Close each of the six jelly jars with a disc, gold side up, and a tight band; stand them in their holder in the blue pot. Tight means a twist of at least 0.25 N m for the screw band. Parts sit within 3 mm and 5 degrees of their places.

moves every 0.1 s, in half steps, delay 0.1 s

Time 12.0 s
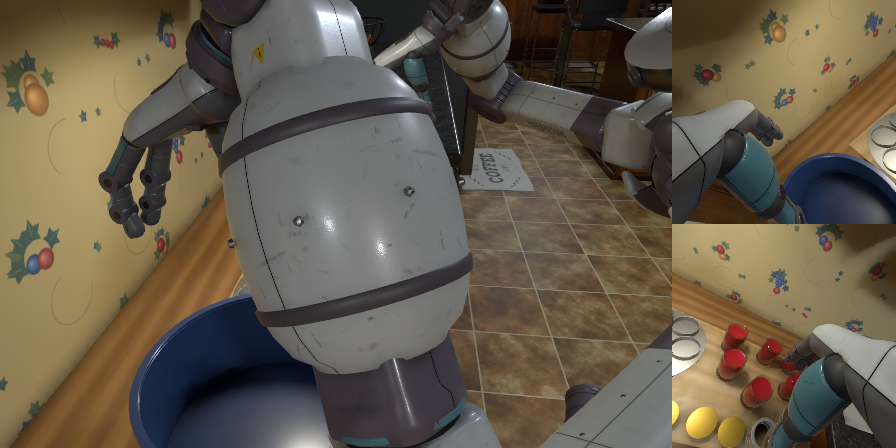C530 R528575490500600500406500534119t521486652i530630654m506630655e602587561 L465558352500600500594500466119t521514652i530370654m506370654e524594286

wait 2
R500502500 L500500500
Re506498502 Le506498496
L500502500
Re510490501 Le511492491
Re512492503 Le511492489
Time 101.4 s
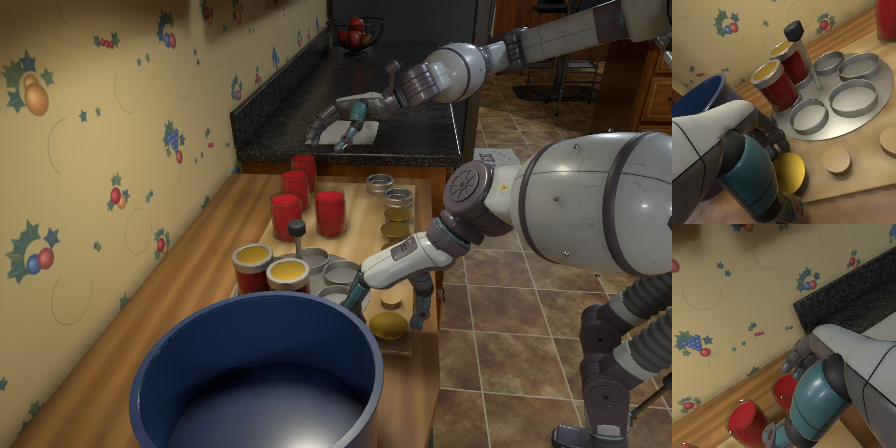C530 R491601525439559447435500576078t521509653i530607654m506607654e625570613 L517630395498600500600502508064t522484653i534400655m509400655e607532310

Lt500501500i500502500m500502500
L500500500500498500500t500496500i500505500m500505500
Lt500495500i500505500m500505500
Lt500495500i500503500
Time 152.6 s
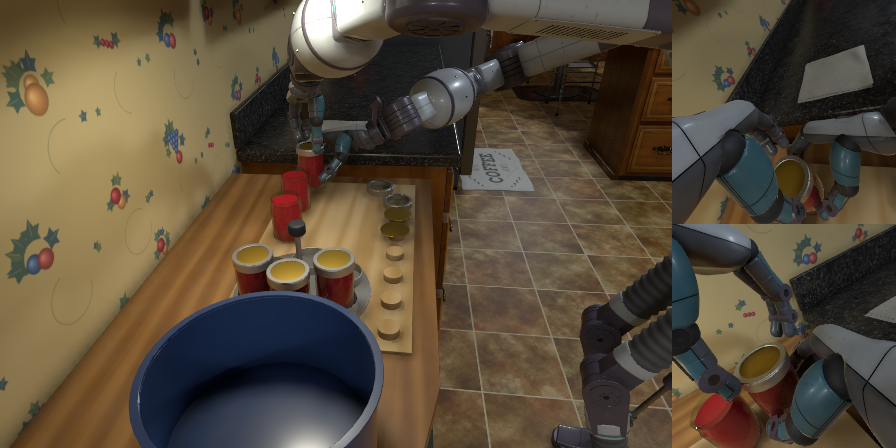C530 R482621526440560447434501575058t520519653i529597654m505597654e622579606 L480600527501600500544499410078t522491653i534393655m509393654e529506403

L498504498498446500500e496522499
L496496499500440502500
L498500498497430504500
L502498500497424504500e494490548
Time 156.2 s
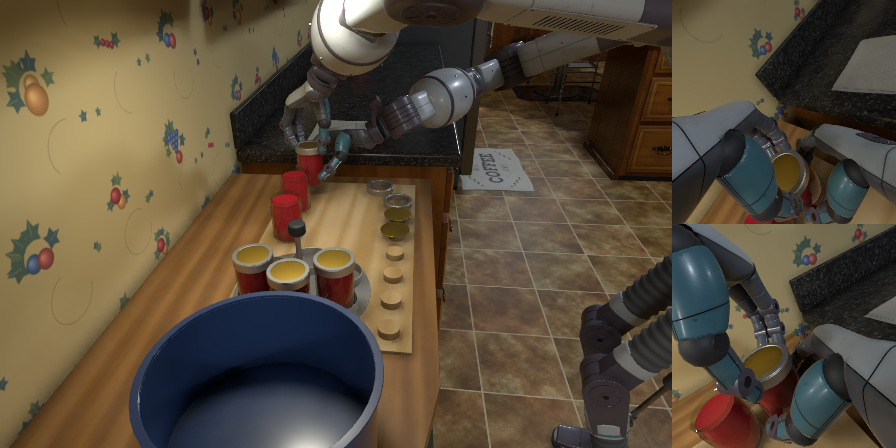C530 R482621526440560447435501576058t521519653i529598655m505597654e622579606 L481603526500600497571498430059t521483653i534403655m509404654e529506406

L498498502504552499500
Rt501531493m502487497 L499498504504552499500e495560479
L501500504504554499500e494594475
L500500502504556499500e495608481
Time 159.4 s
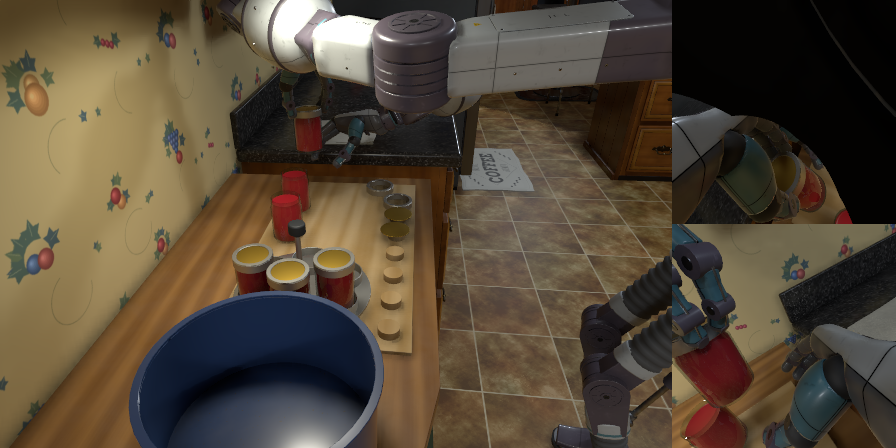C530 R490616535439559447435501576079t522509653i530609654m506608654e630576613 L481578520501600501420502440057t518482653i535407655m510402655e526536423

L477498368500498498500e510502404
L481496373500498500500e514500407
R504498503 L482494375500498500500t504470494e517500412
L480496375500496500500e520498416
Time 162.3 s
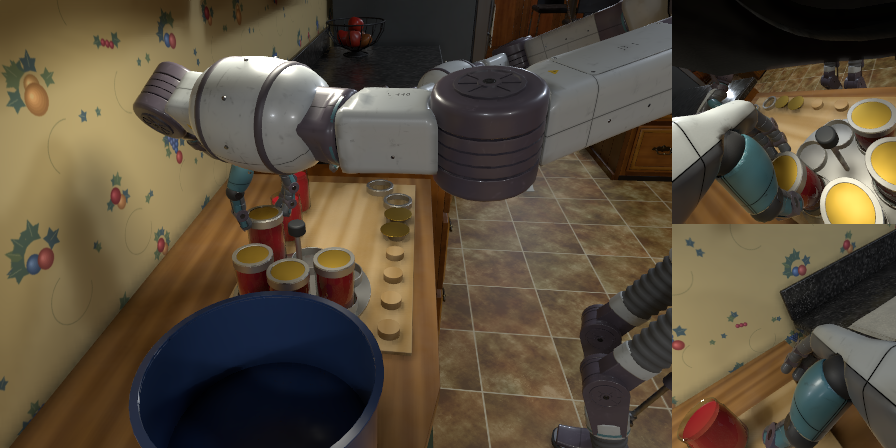C530 R488617534439559447435500576078t522509653i530607655m506607654e629577612 L465601437500600502424501435057t523482653i533406655m509403655e539544372

L502540488508500501500
R500498500 L501534494
L502520498502500500500
L502506500
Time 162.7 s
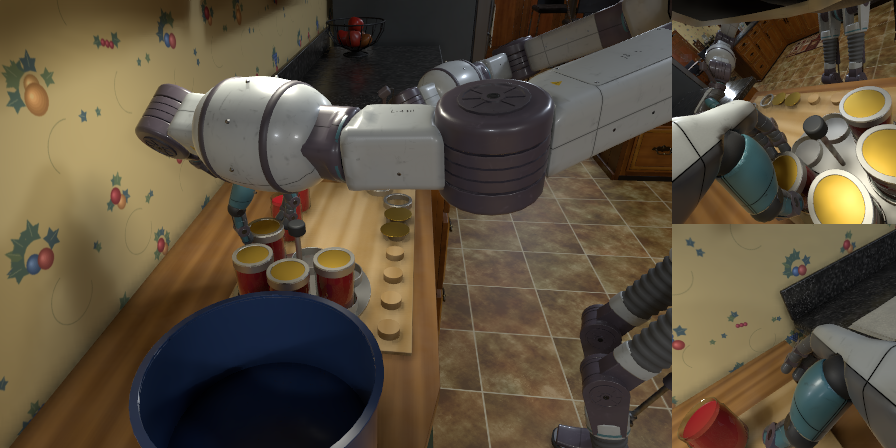C530 R488617534439559447435500576078t522509653i530607655m506607654e629577612 L465609436500600506424504436057t523482653i533406655m509403655e540548371

hold
Lt500470494
hold
hold
L500500500500502500500t500485498i499506499m500509498
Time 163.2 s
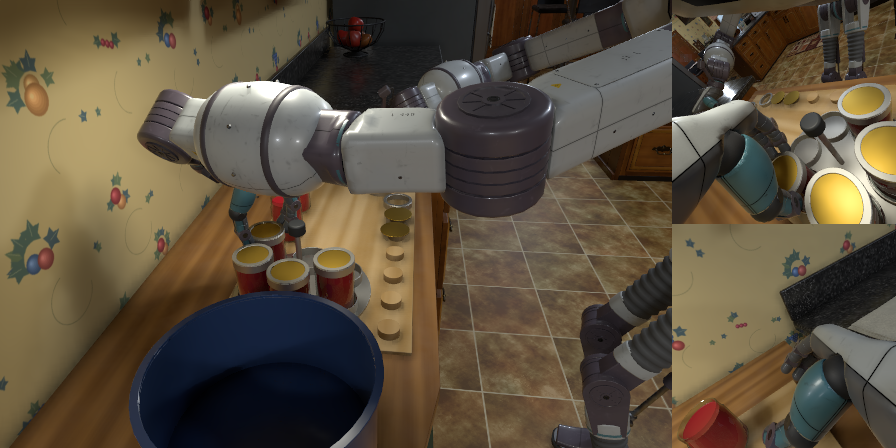C530 R488617534439559447435500576078t522509653i530607655m506607654e629577612 L465610436500600506424504436057t522482653i533406655m509403655e540548371

L500500500500504500500t501500500i500500501m500501500
R500500500 L500500502500506500500t500501500i500499500m500499500
L500498502500506500500
L500490500t499500500i500499500m500499500
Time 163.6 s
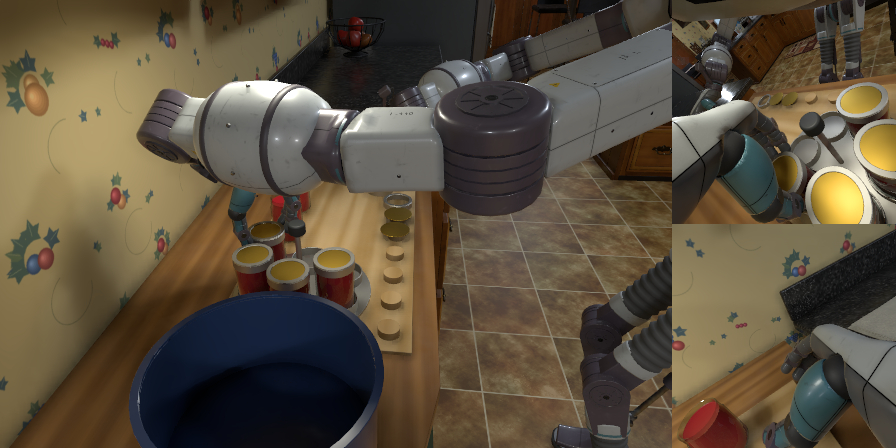C530 R488617534439559447435500576078t522509653i530607655m506607654e629577612 L465609436500600506422504438061t523485653i534404655m509401655e540548372

L500478500i500499500m500499500e496486497
L500466500t500504500i500495500m500495500e497480495
L504462503500498500500t500507500i500491500m500492500
L512460512500486500500t499507500i500491500m500492500
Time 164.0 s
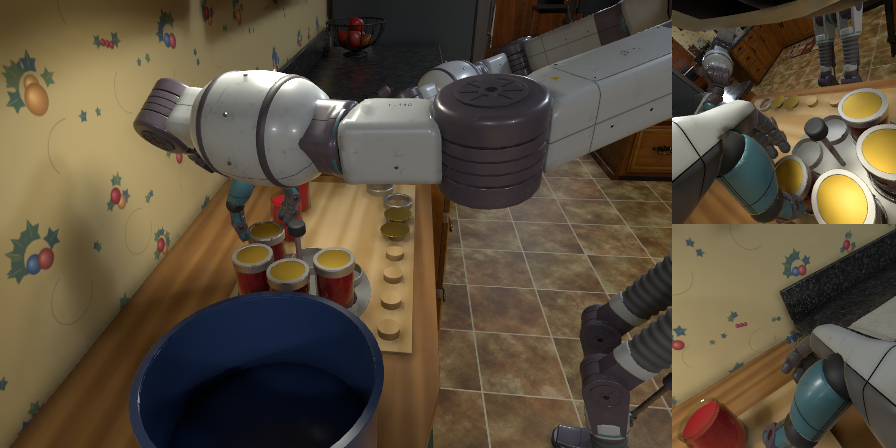C530 R488617534439559447435501576078t522509653i530607655m506607654e629577612 L465605436500600506421504439067t522487653i534401655m509398655e539546371

L524466526500470498500t499504500m500496500
L544478550500444498500t499501500
L561492569502422500500e558496406
L572500577502414500500e567490402
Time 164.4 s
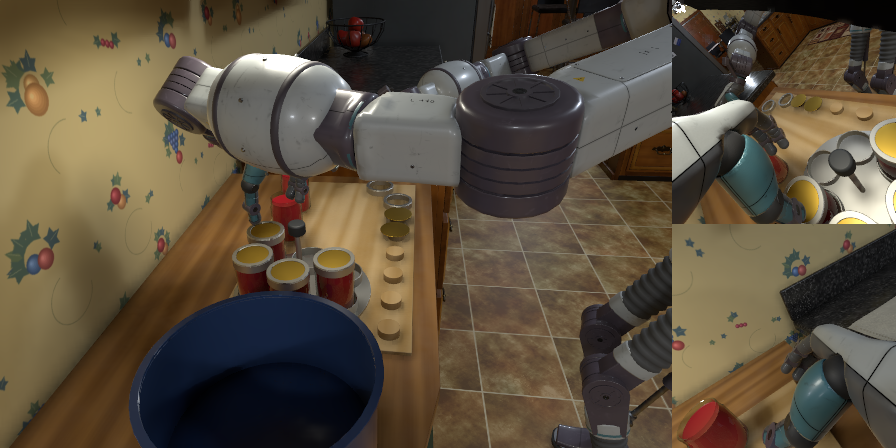C530 R488617534439559447434501576078t522509653i530607655m506607654e629577612 L471599443499600504441503419079t521492653i534394655m509392655e543544364

L573500575504414501500e561480415
L568506566504422499500e552478432
L562512553506430499500
L560518544506436501500
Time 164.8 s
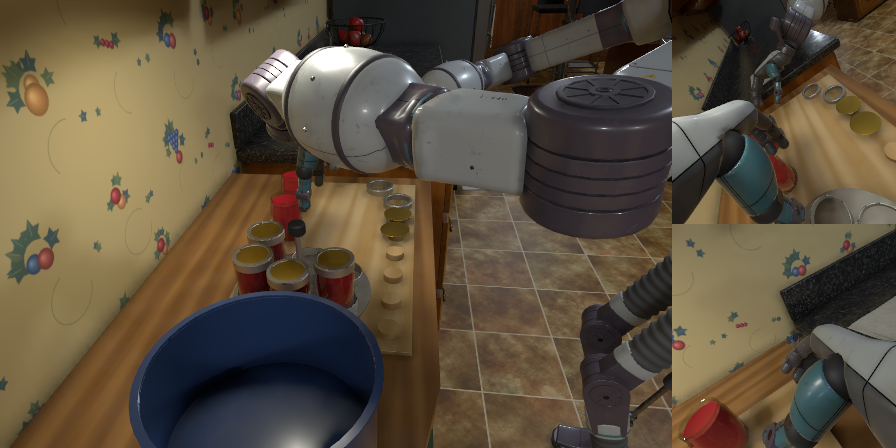C530 R488617534439558447434500576078t522509653i530607655m506607654e629577612 L485600457496600502495502400078t521492653i534393655m509392655e554541347

L559522536504440501500
L560526530504444499500
L561528524504446499500
L561534522502446498500e519516483
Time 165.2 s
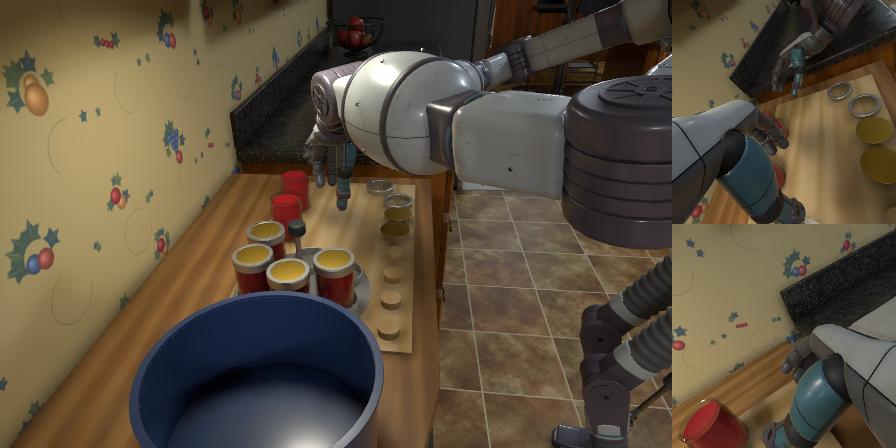C530 R488617534439558447434500576078t522509653i530607655m506607654e629577612 L497604464496600502536503407078t521492653i534393655m509392655e560539340

L566538519502444498500e516532490
L568544515502442498500e511538498
L573546514500440498500
L577550515500436498500
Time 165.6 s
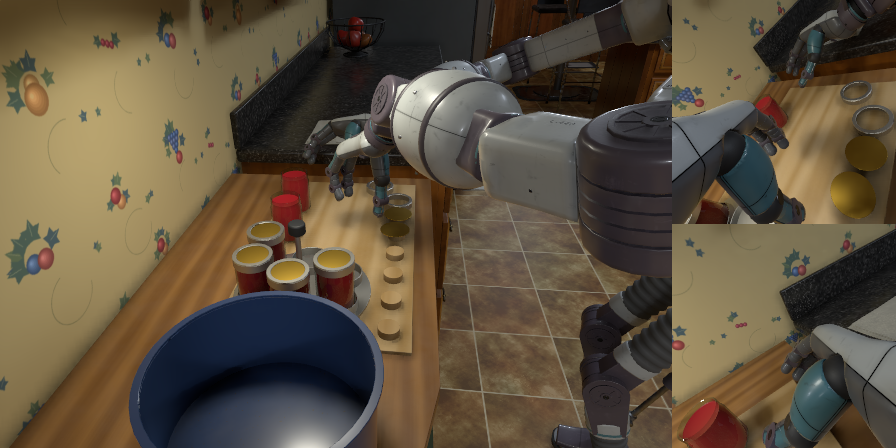C530 R488617534439559447435500576078t522509653i530607655m506607654e629577612 L511612467497600501569503428078t521492653i534393655m509392655e564544337

L574550516500438498500
L562542514500446500500
L545528510498462500500
L524516504498480500500
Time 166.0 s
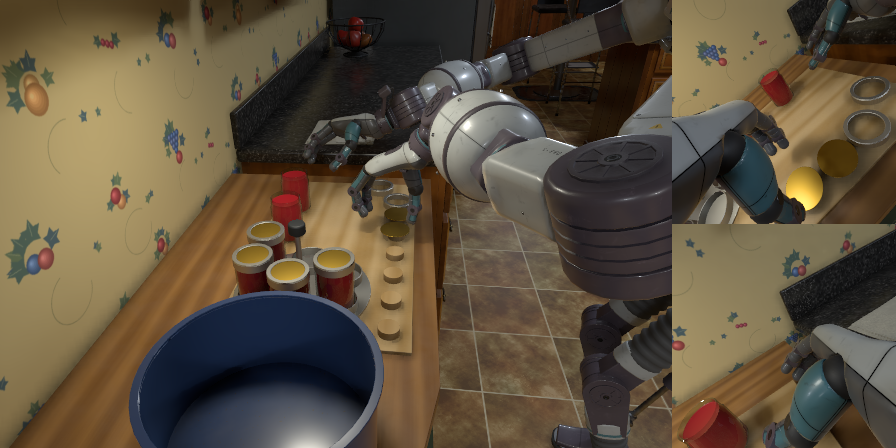C530 R488617534439559447435500576078t522509653i530607655m506607654e629577612 L525621470498600502592502461078t521492653i534393655m509392655e561553342

hold
hold
hold
hold
hold
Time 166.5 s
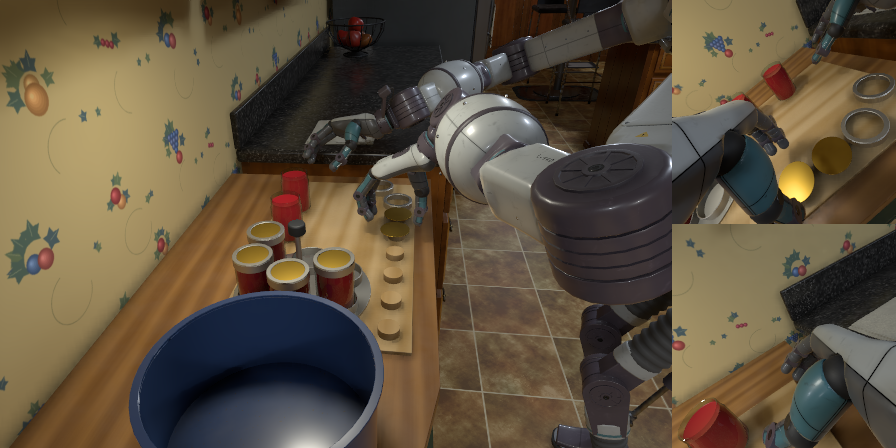C530 R488617534439559447435500576078t522509653i530607655m506607654e629577612 L526622470498600501594502466078t521492653i534393655m509392655e560556344

L500502500
hold
hold
hold
L504528501t500498500i500502500m500503500
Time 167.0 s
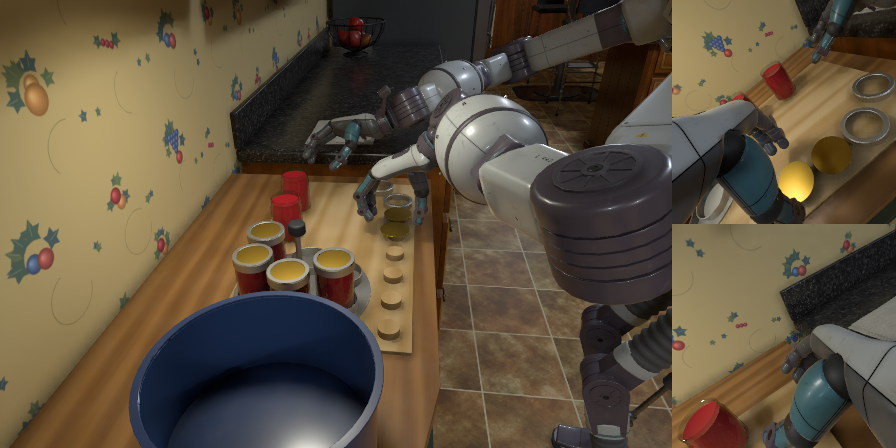C530 R488617534439559447435500576078t522509653i530607655m506607654e629577612 L526622470498600501594502466078t521492653i534393655m509392655e560557345

L506552501t500494500i500505500m500506500
L506548499500502500500t500491500i500509500m500509500
L500518498500504500500t500489500i500510500m501510500e502498498
L500502498500502500500t500497500i500505500m501505500e498492500
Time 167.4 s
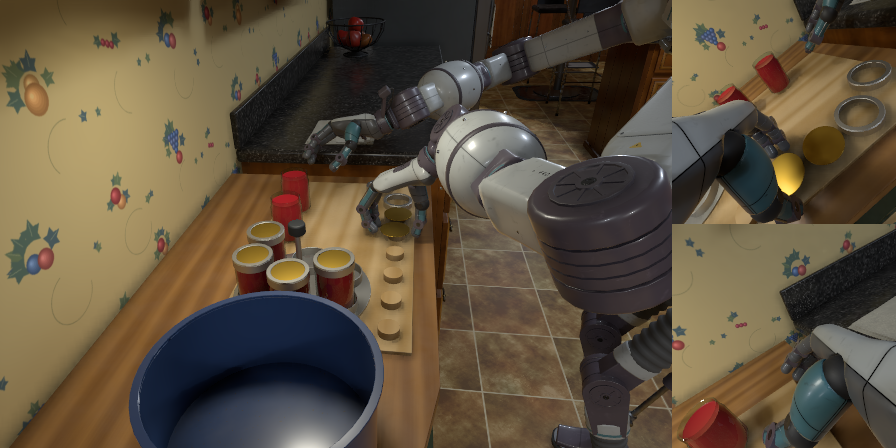C530 R488617534439559447435500576078t522509653i530607655m506607654e629577612 L527630470498600501594502465064t521485654i534400655m509400655e561560345

L500498500500498500500t500497500i500504500m500504500
L502500500500496500500t500501500i500501500m500501500
hold
hold
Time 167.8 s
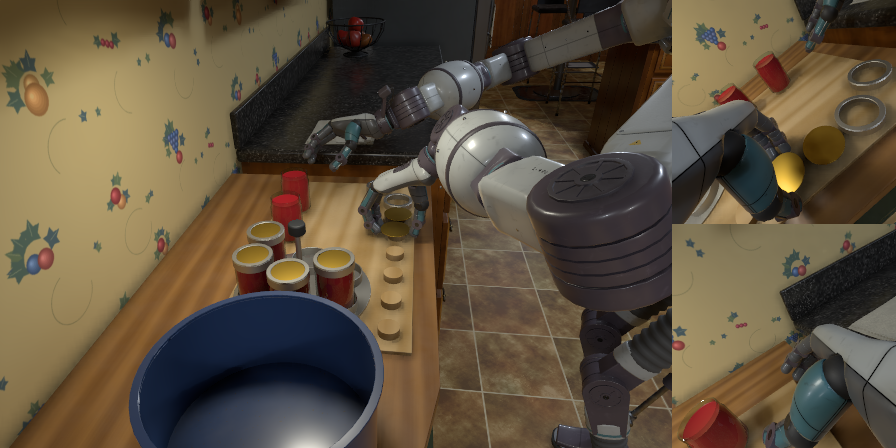C530 R488617534439558447435500576078t522509653i530607655m506607654e629577612 L527630470498600501594502466058t521483654i534404655m509404655e560559345

L500502500t500498500i500501500m500501500
L498496502
L493470503i500502500
L484442510500502500500m500501499
L459426526500504500500
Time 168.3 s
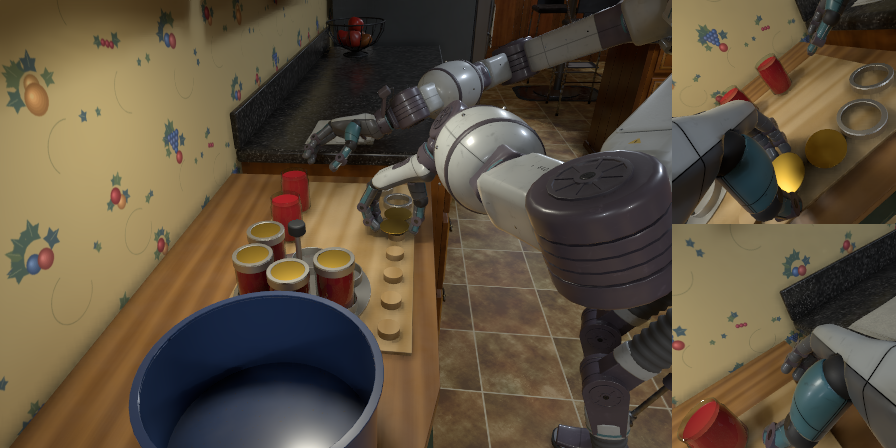C530 R488617534439559447435500576078t522509653i530607655m506607654e629577612 L526626470498600501594502466058t521483654i534405655m509404655e560559345

L434426542500506500500e464478535
L416428551500508500500e456480547
L412432556500508500500e453480551
L409444558500508500500
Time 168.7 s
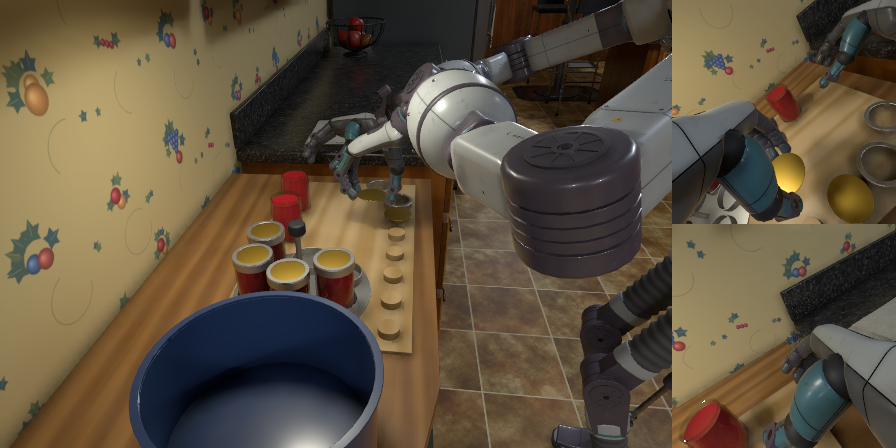C530 R488617534439558447435500576078t522509653i530607655m506607654e629577612 L513611479498600501592502462058t521483654i534405655m509405654e554554351

L403448559502508502500
L401466560502510502500
L398484562500510500500e458498570
L396498564500508500500
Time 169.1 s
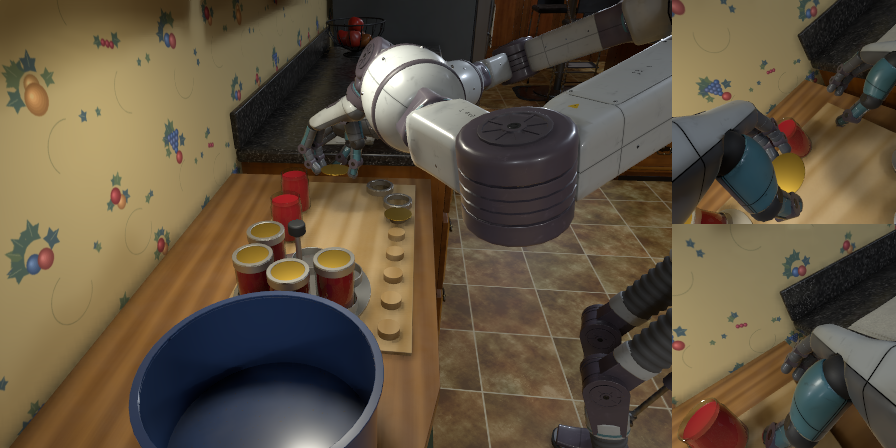C530 R488617534439559447435500576078t522509653i530607655m506607654e629577612 L494603491499600501590502456058t521483654i534405655m509405654e545553364

L398506562502508502500
L416512551502508502500
L439510536
L466506519
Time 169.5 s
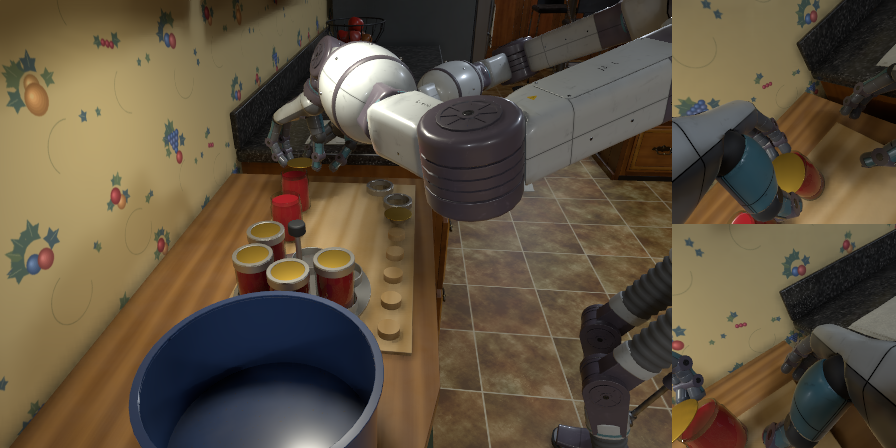C530 R488617534439559447435501576078t522509653i530607655m506607654e629577612 L475604503500600500587500451058t521483654i534405655m509405654e538554379

hold
hold
hold
hold
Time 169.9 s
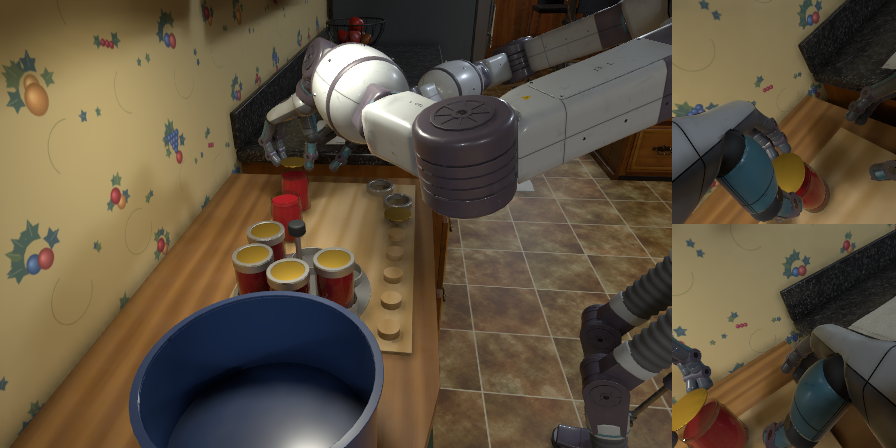C530 R488617534439559447435500576078t522509653i530607655m506607654e629577612 L472604505499600501587502451058t521483654i534405655m509405654e536555383

hold
L498512500504502499500
L496522499507502497500e503504492
L496530497505500497500
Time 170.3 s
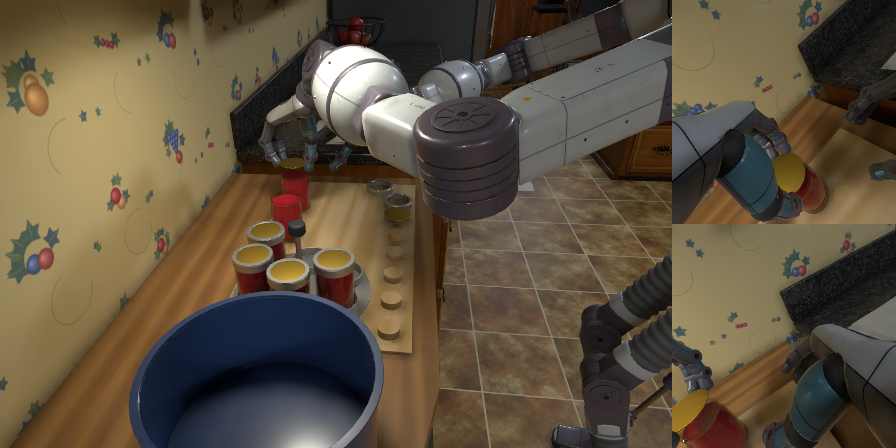C530 R488617534439559447435500576078t522509653i530607655m506607654e629577612 L472606505499600503587502450058t521483654i534405655m509405654e537555382

L498526500503500496500
L500518500502500498500
L500508500
hold
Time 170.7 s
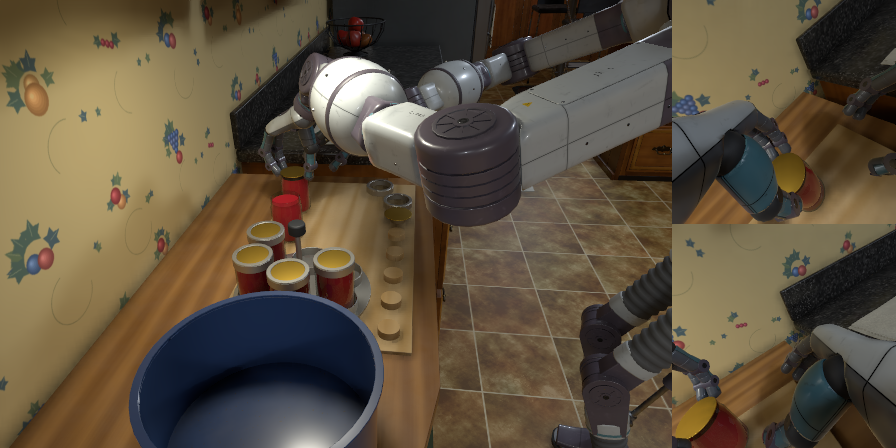C530 R488617534439559447435500576078t522509653i530607655m506607654e629577612 L472610505501600505587501450058t521483654i534405655m509405654e537557381

hold
L500500500500502500500t500499500
L500500500500504500500i500501500
L500500500500506500500t500501500i500499500m500499500
L500498500500506500500
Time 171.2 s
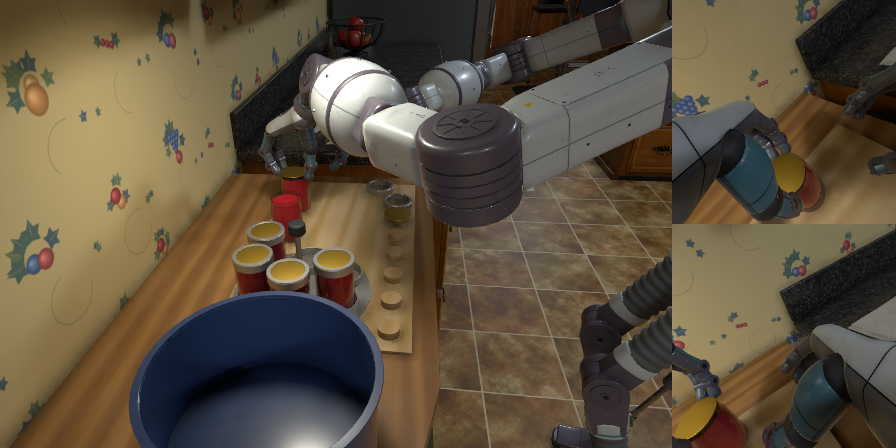C530 R488617534439559447435500576078t522509653i530607655m506607654e629577612 L472610505501600505586502449058t521483654i534405655m509405654e538557381

L500488500t500501500i500498500m500498500
L500476500t500502500
L500466500t500504500i500497500m500497500
L502462500t500506500i500492500m500493500
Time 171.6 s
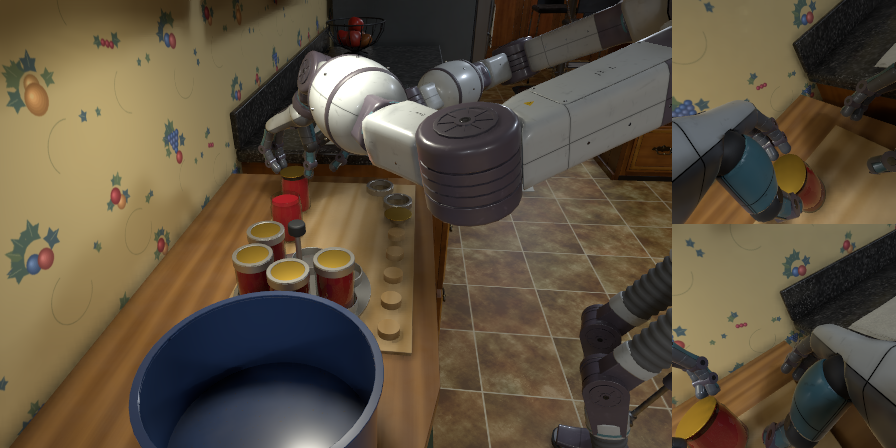C530 R488617534439559447435500576078t522509653i530607655m506607654e629577612 L472608505501600505585502447061t521484654i534403655m509403654e537556381

L516462501t500506499i500491499m500492500
L536466500500496500500
L569480501498492500500t500501500i500497500m500497500e505490483
L597492502498490500500e510496479
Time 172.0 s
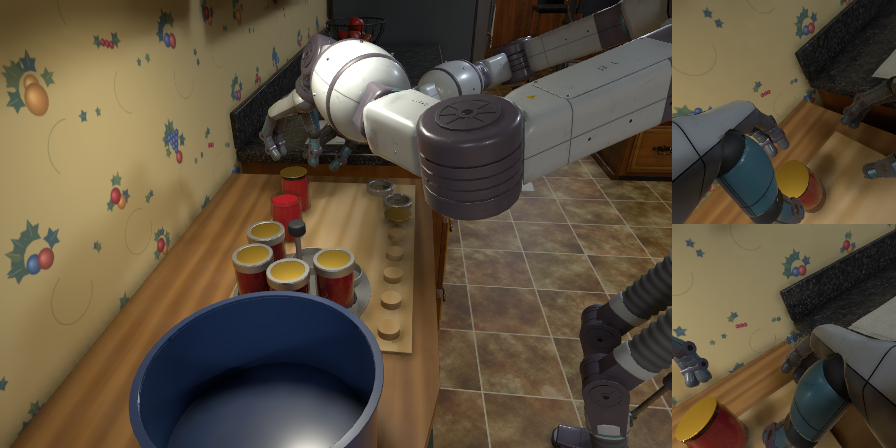C530 R488617534439559447435500576078t522509653i530607655m506607654e629577612 L475601505501600505585502448075t521491653i534395654m509395654e537554379

L613506503498490500500e511506482
L613516503498490498500e511514486
L611532502498488498500e507520493
L605542503496488497500
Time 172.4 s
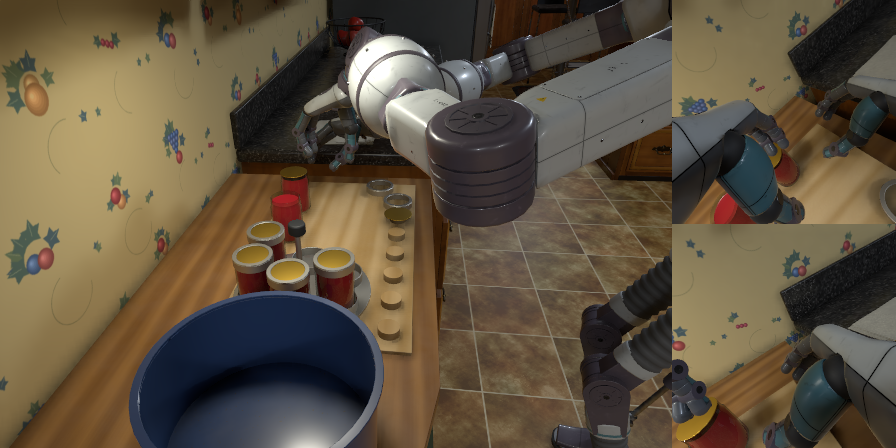C530 R488617534439559447434500576078t522509653i530607655m506607654e629577612 L496601505500600505589502454076t521490653i534393655m509394654e539554376

L601556503496490499500
L595566504496492499500
L591570503494492499500e505542517
L584568504494492499500e504540523
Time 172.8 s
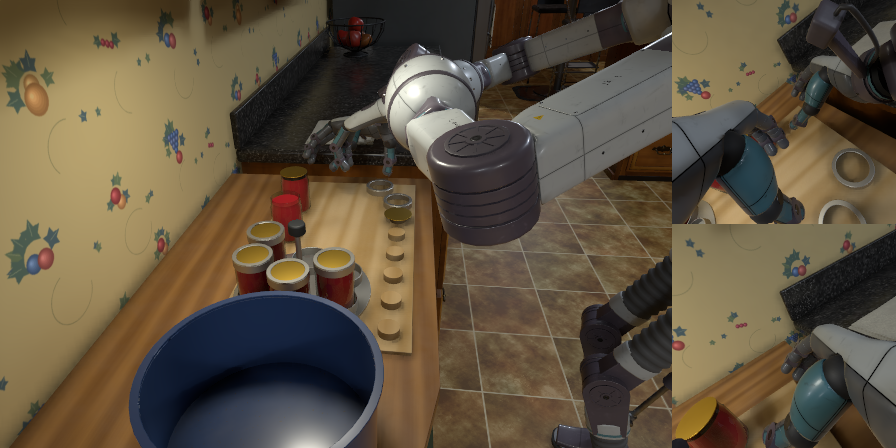C530 R488617534439559447435500576078t522509653i530607655m506607654e629577612 L517611505500600503592502461076t521490653i534393655m509394654e541562376

L568556503496492499500e503534521
L550540502
L526520500498498500500
L510508500
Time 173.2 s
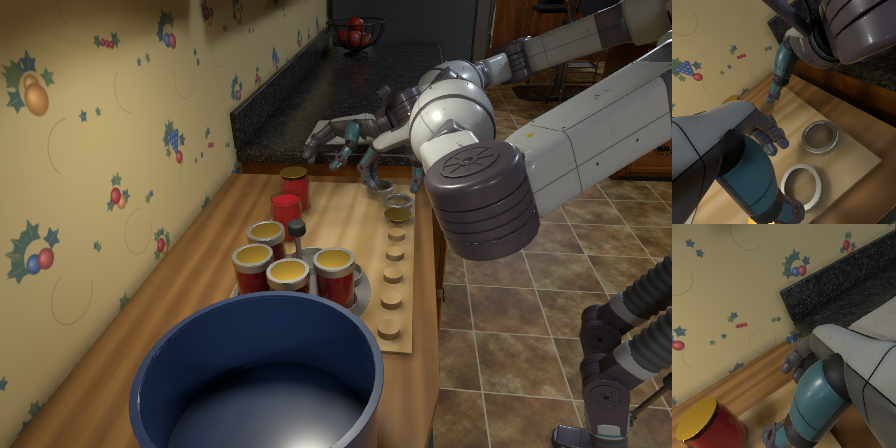C530 R488617534439559447435501576078t522509653i530607655m506607654e629577612 L531622505500600501594501466076t521490653i534393655m509394654e542569380

hold
hold
L500522502t500499500i500501500m500502500
L502540502t500495500i500504500m500505500
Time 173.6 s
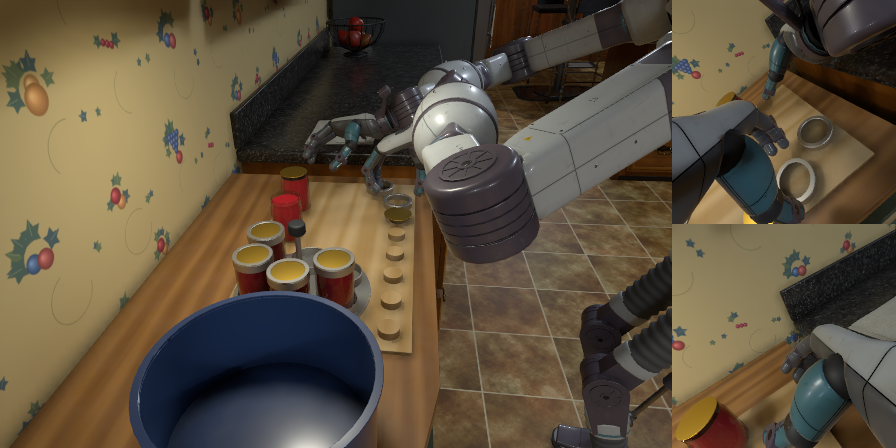C530 R488617534439559447435500576078t522509653i530607655m506607654e629577612 L532623505500600500594500466076t521490653i534393655m509394654e542569380

L502544500
L498528500i500505500m500505500
L500514498500502500500t500496500i500505500m500505500
L500506498500504500500i500505500m500505500
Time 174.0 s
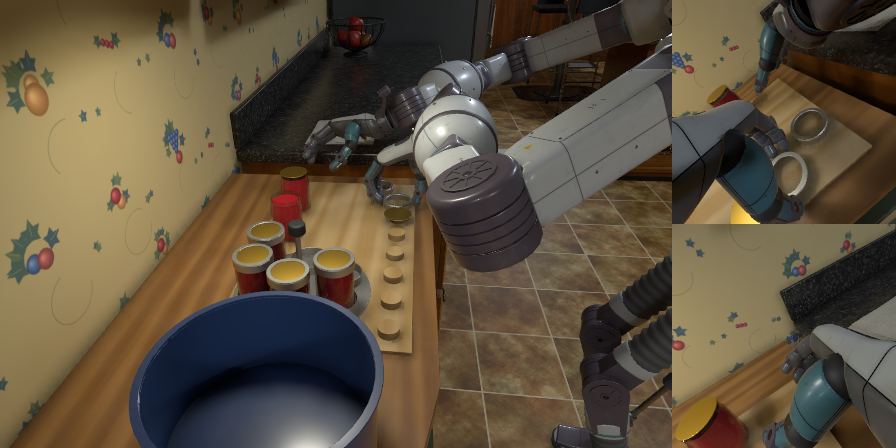C530 R488617534439559447435500576078t522509653i530607655m506607654e629577612 L532630505500600500594500466067t521486653i534398655m509399654e544573380

L500500500t500496500i500505500m500505500
Lt500501500i500505500m500499500
Lt500497500i500501500m500501500
Lt501488499i499504499m500505499
